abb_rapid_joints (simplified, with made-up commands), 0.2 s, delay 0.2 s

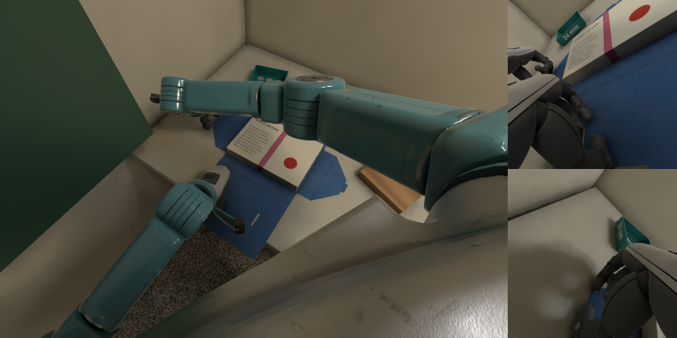R joints 66 8 -77 54 23 -92 111, 601 -173 -4, 2 -3 -100, 46 -89 4, 11, tips 17 28 107, 18 65 108, 6 44 69. L joints 29 6 -64 104 3 -73 32, 375 -86 -2, 3 -3 -100, -80 60 -4, 11, tips 18 -28 106, 18 -66 107, 6 -43 74. Torso joints 308. Base. Head -29 60. Camera 125 -32 546, 44 -25 -87, -49 -87 0
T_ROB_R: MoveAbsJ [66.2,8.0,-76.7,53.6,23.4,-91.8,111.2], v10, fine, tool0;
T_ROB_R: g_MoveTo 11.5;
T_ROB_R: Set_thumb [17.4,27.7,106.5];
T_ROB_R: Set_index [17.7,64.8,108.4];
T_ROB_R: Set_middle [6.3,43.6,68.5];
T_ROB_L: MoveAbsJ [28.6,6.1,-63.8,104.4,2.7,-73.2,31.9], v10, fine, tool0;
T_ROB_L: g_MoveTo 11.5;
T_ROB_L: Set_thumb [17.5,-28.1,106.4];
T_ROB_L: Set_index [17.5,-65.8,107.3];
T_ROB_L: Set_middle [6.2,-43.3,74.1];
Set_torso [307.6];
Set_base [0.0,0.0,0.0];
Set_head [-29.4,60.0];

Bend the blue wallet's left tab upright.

T_ROB_R: MoveAbsJ [65.1,15.6,-78.3,67.9,21.6,-91.1,119.9], v300, fine, tool0;
T_ROB_R: g_MoveTo 0.0;
T_ROB_R: Set_thumb [16.8,29.1,105.7];
T_ROB_R: Set_index [17.7,59.5,106.4];
T_ROB_R: Set_middle [6.3,43.6,65.1];
T_ROB_L: MoveAbsJ [28.3,6.3,-64.0,103.7,2.2,-72.4,32.1], v20, fine, tool0;
T_ROB_L: g_MoveTo 12.4;
T_ROB_L: Set_thumb [18.5,-27.2,109.2];
T_ROB_L: Set_index [17.5,-65.8,107.2];
T_ROB_L: Set_middle [6.2,-43.3,73.3];
Set_base [-0.3,-0.1,0.0];
